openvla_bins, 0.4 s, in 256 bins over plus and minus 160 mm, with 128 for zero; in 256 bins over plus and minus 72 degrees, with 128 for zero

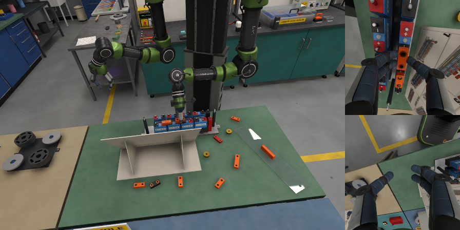R -379 -159 1077, 7 73 68, 99 2 -13, 38, tips 0 -28 146, 12 26 147, -12 26 146. L 42 20 1039, 8 71 70, 12 69 -71, 15, tips 0 16 144, 12 -15 146, -12 -16 146. Base. Camera 859, -7 -72 -69

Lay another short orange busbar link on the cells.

128 128 128 128 128 128 75 128 128 128 128 128 128 128 128 128 129 132 131 128 128 128 0 128 128 128 128 128 128 128 128 128 128 128 128
